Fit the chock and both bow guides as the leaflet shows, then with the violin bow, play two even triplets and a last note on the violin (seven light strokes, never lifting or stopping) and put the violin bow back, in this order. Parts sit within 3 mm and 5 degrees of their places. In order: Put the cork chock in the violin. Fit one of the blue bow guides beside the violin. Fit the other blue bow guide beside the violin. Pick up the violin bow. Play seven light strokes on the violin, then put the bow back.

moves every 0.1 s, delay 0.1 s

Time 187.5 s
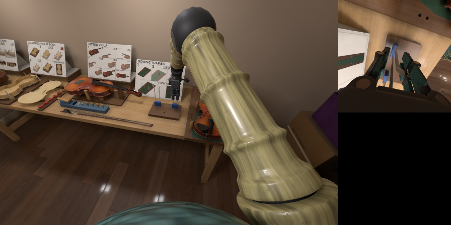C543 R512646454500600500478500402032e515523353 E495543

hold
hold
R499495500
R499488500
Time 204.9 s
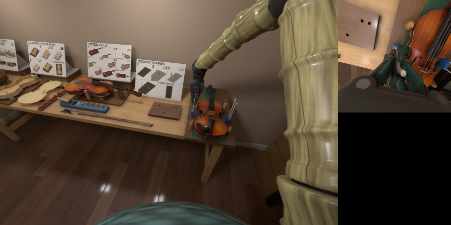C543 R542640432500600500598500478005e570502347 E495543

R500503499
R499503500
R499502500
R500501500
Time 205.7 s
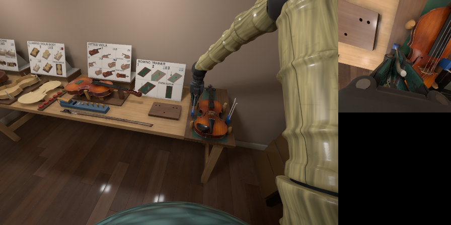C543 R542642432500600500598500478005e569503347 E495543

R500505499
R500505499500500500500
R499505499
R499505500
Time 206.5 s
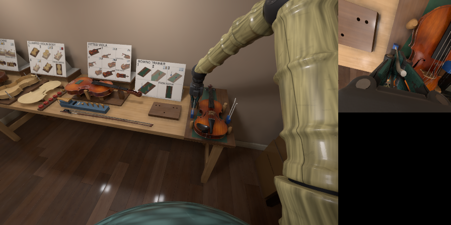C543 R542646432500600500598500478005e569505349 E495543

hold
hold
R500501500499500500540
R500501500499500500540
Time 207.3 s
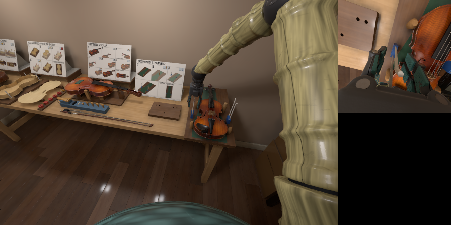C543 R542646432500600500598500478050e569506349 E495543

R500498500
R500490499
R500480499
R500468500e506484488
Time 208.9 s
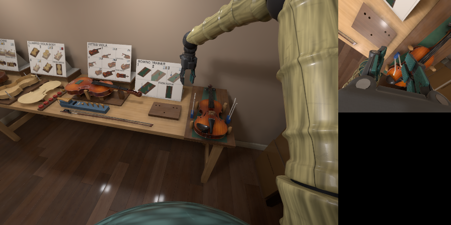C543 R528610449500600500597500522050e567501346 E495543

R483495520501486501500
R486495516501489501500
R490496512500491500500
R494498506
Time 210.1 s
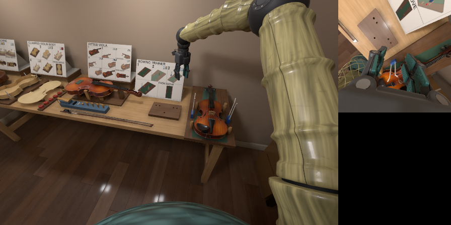C543 R521607458500600500590500544050e563511353 E495543

R499500500
hold
hold
hold
B501500502
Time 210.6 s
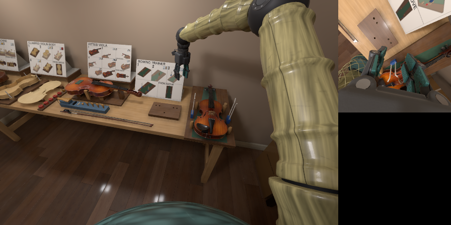C543 R520607458500600500590500544050e563511353 E495543

B504500509
B509500520
R497501501 B514500530
B518501540
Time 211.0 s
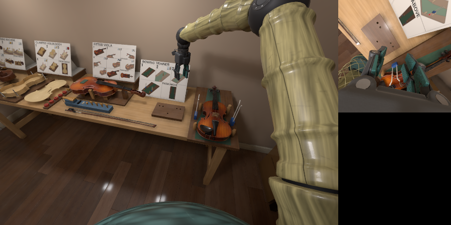C543 R520607459500600501590500544050e564511352 E495543

B521501549
R498500500 B525501556
R498499500 B529502564
B532502570
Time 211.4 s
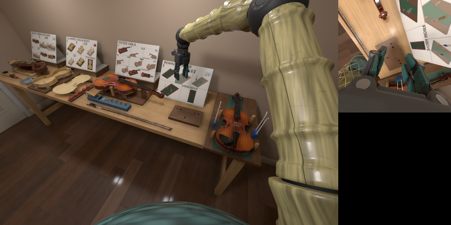C543 R520607459500600500590500544050e566511350 E495543

R497501501 B534502573
R499500500500499500500 B535503577
R499499499 B536503579
B536503577
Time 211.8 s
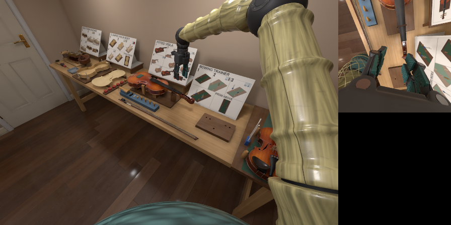C543 R519607459500600500590500545050e566511349 E495543

B536503577
B535503575
B533503571
B531502566
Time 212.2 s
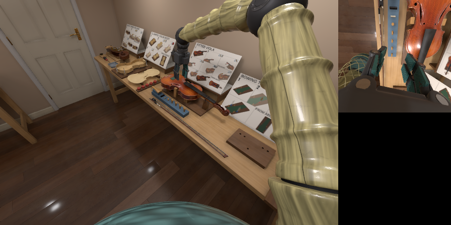C543 R519608458500600500590500545050e566511349 E495543

B528502560
B525502554
B521501545
R501499499 B517501535
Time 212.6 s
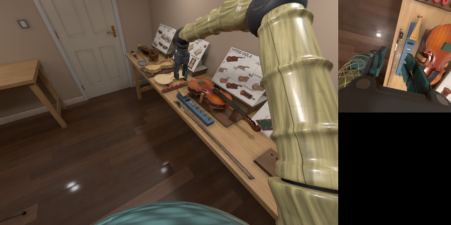C543 R519608458500600500590500545050e565511351 E495543

B512501527
R502498498 B508501517
R503499498500501500500
R502499499
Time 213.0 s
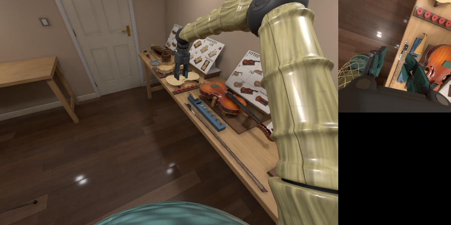C543 R520608458500600500590500544050e563511352 E495543

hold
hold
hold
hold
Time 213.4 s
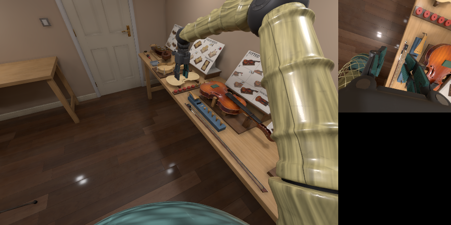C543 R520608458500600500590500544050e563511353 E495543

hold
R503508500 B500500500
R507519502
R512531504
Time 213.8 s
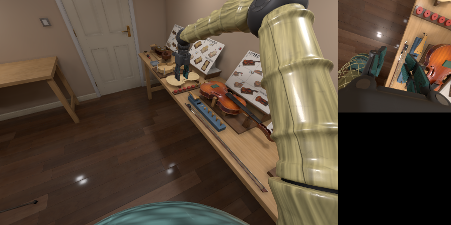C543 R521610459500600500590500544050e563512354 E495543

R515538504
R517542504
R518544504
R517545505e510526511
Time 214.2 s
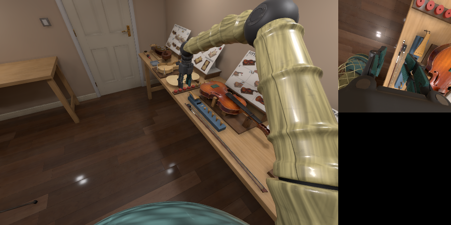C543 R528627461500600500590500544050e565519357 E495543

R518545505
R518545505
R517544504
R515538503
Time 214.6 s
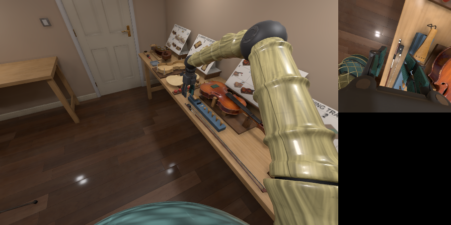C543 R536648463500600499590500544050e569532362 E495543

R512531503
R509523502
R506515501
R503507500
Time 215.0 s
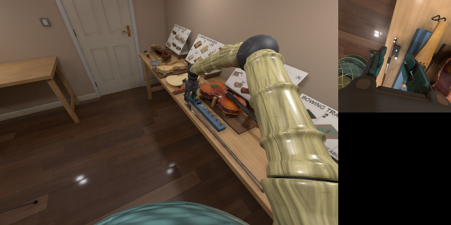C543 R541660464500600499590500544050e570541365 E495543

hold
hold
R499509500500501500489
R498521501
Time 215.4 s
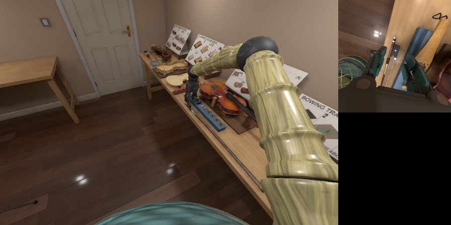C543 R542662464500600500590500544050e570542365 E495543

R498529500500500500500
R498529500
R499521500e499517504
R499513499e502511502
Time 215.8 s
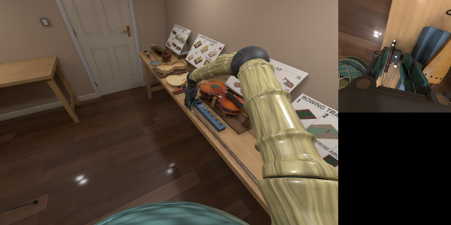C543 R541674464500600500590500543039e569550367 E495543

hold
R500502499
R500500500
hold
hold
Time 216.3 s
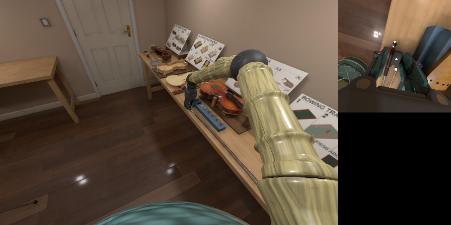C543 R541676465500600500590500543039e569553368 E495543

hold
hold
R500501500
hold
hold
R500501500500500500461
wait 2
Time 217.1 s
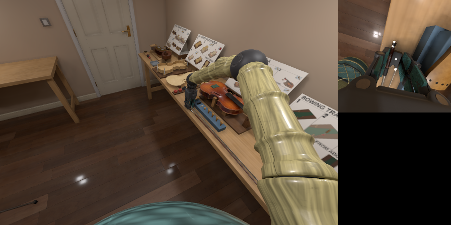C543 R541676465500600500590500543028e569553368 E495543

hold
R499497499
R499491499
R500480500
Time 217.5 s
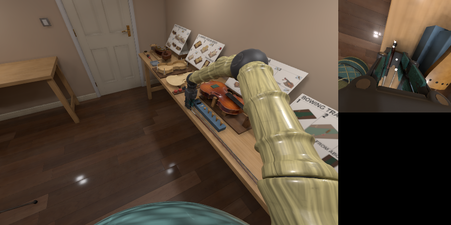C543 R541675464500600500590500543027e569552367 E495543

R499468500
R497457499
R495452498
R492449498
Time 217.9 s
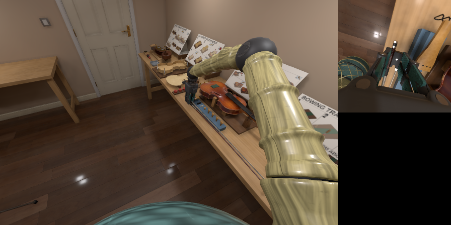C543 R540661464500600501590500543027e570543365 E495543

R488449498e499471490
R485450497e497473490
R483451496e494473490
R480451495499499500500e492474490
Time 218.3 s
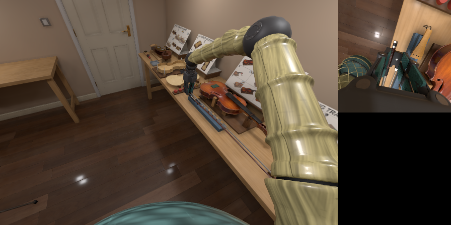C543 R535638463500600501590500543027e569529361 E495543

R478452495e490476491
R479455495e490478491
R481459496e491481491
R484465497e492485493
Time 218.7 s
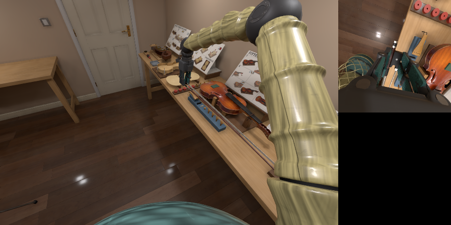C543 R526618461500600500590500544027e566518356 E495543

R488473497e493489495
R492483498e496494497
R496493499
hold
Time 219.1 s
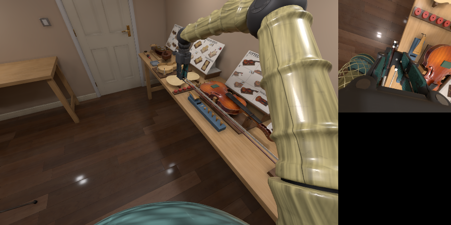C543 R521608460500600500590500544027e563512354 E495543

hold
B500500499
B499500492
B498500478
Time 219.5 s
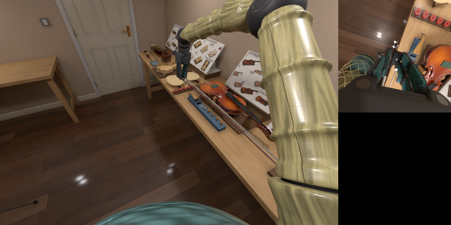C543 R521608460500600500590500544027e563512353 E495543

R503499499 B496500462
B495500449
R503499498 B494500439
R501499499 B493500433
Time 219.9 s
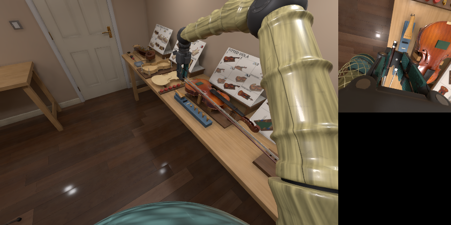C543 R522608460500600500590500544027e560512355 E495543

B493500431
B494500433
B494500439
R499500500499500499500 B495500449
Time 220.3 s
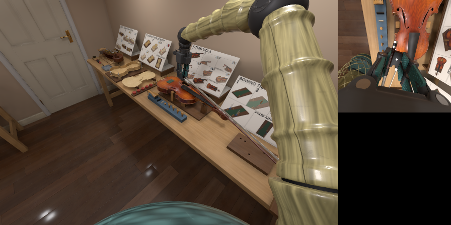C543 R522607460499600500590501544027e560512355 E495543

B496500463
R496499500 B498500478
R496500500 B499500491
R496500501 B497500493
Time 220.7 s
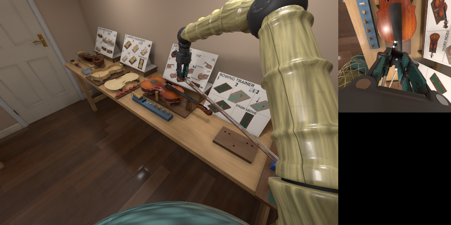C543 R522607460499600500590501544027e563512354 E495543

R498500500 B493500486
B489500478
R503498498 B486500470
R502499499 B482501461
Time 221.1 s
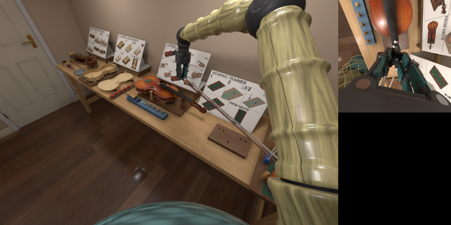C543 R521608460500600500590500544027e561512355 E495543

B479501453
R502498498 B476501448
B472502441
B469502435
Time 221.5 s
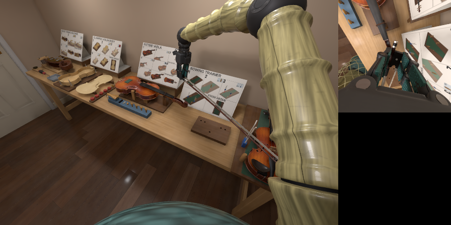C543 R522608460500600500590500544027e560512356 E495543

R501498498 B467502432
B466502427
B464503423
R500499499 B463503421
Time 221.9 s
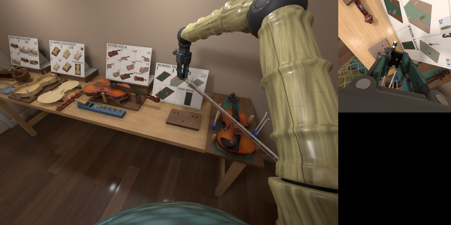C543 R522608460500600500590500544027e563512353 E495543

B462503420
B462503419
B462503420
B463503422
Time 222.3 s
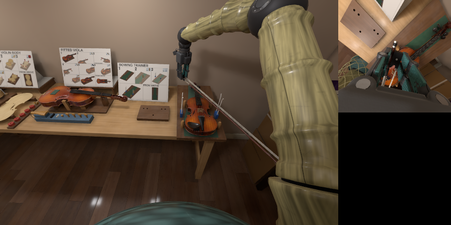C543 R522608460500600500590500544027e559512358 E495543

B464503424
B465503426
B467503430
B469502436
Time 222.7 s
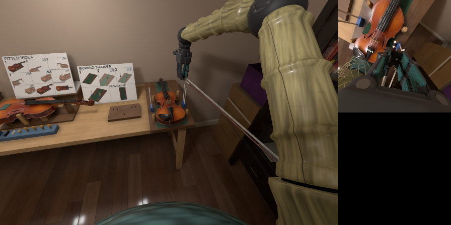C543 R522608460500600500590500544027e563512354 E495543

R498500500 B472502442
B475502446
B478502453
R499499500 B481501461
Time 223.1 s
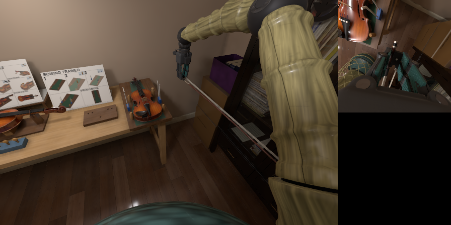C543 R522608460500600500590500544027e561512356 E495543

B485501468
R497500501 B489501475
R498501501 B492501482
R498501501 B496501491
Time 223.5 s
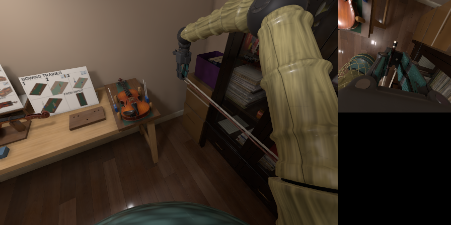C543 R522607460500600500590500544027e562512355 E495543

hold
hold
R499500500
hold
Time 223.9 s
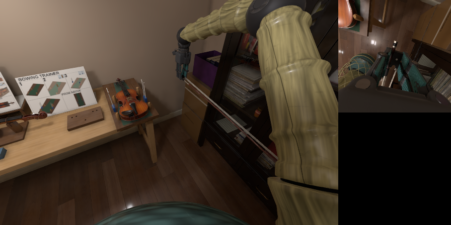C543 R521608460500600500590500544027e563512354 E495543

hold
hold
hold
hold
